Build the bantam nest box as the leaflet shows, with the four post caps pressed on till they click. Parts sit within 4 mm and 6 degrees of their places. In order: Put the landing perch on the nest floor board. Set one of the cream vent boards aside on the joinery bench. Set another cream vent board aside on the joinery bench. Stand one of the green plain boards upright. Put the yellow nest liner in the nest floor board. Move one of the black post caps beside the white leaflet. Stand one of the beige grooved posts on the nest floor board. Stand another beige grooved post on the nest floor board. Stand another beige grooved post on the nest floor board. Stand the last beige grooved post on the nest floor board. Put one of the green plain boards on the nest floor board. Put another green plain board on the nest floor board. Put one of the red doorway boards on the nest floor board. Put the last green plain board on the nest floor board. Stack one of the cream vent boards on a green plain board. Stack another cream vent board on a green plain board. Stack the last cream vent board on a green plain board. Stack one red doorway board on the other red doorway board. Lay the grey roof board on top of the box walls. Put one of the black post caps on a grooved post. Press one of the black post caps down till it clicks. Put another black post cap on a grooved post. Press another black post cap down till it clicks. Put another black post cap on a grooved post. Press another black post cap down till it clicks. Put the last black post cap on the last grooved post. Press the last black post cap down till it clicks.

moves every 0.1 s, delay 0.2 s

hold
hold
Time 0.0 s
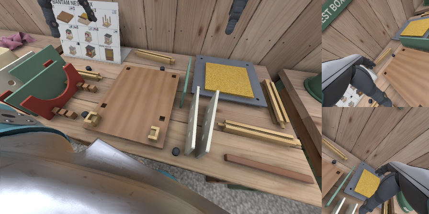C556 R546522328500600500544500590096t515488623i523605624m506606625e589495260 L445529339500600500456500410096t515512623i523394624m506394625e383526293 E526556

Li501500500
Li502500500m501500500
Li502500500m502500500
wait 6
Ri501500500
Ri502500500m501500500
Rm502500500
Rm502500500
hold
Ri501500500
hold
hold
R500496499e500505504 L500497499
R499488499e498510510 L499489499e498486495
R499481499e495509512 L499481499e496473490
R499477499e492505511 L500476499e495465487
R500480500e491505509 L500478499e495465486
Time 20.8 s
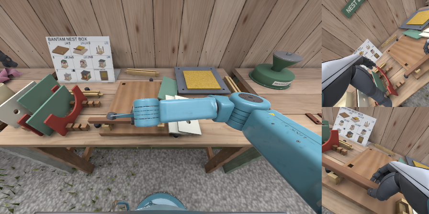C547 R473597321463593501502500600018t516530624i525563625m506563625e564560301 L404532304500600500500500400096t515512623i523394624m506394625e370521228 E500548

hold
Rt504526490i497486495m499489495
hold
hold
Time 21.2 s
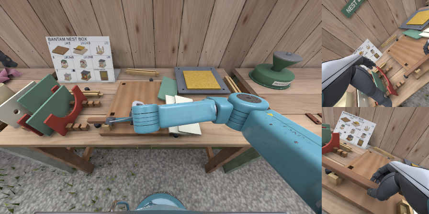C547 R473597320462592506501494600018t516530624i525563625m506563625e563560301 L404532304500600500500500400096t515512623i523394624m506394625e370521228 E500548

R501499500503499500500t504527490e500496501
R501499499506499499500t504528489i498485495m500488495
R501498498508500499500
R501498497510500500500
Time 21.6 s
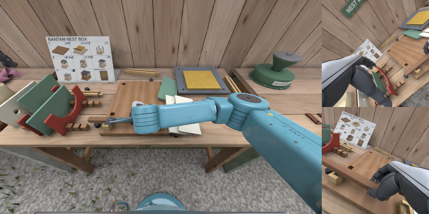C547 R473597320462592507501492600018t516530624i524563625m506563625e563560301 L404532304500600500500500400096t515512623i523394624m506394625e370521228 E500548

R501498497511499500500t503527490
R502499497511499499500
R501499498509500499500t503525490i497486495m499489495
R501499499507500500500t503525491m499490496
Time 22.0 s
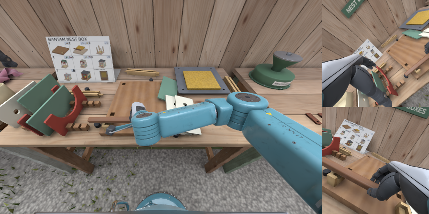C547 R473596320463591520500479598018t516530624i524563625m507563625e563559301 L404532304500600500500500400096t515512623i523394624m506394625e370521228 E500548

R501501500504500500500t503524491i498487495
R501504500
R500505500t503525491e499499500
R499504500
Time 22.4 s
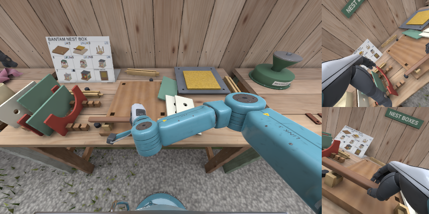C547 R474596320464589529499468595018t516530624i523563625m506563625e562560301 L404532304500600500500500400096t515512623i523394624m506394625e370521228 E500548

R498502500
R497501500
R498501500500500501500
R500502499500500503500
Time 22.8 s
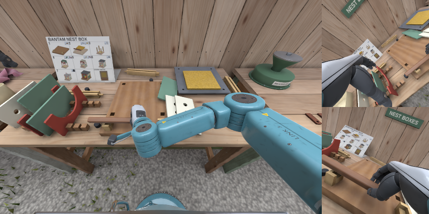C547 R473598320464589529500468595018t516530624i524563625m506563625e562560301 L404532304500600500500500400096t515512623i523394624m506394625e370521228 E500548

R501502498499500502500
R501501497497500501500
R500501500492500500500
R500501504487500500500
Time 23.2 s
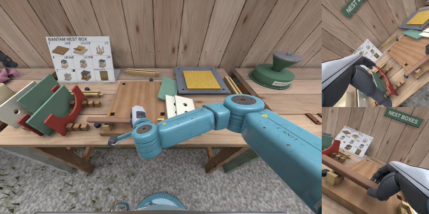C547 R473598319462588529500469595018t516530624i524563625m506563625e562561300 L404532304500600500500500400096t515512623i523394624m506394625e370521228 E500548

R501501505485500500500
R501501504487500500500
R500502503493500500500e502497501
R500504502
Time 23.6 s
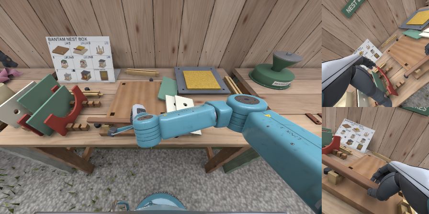C547 R473599320462591515500484599018t516530624i524563625m506563625e564561300 L404532304500600500500500400096t515512623i523394624m506394625e370521228 E500548

hold
hold
hold
R500494499
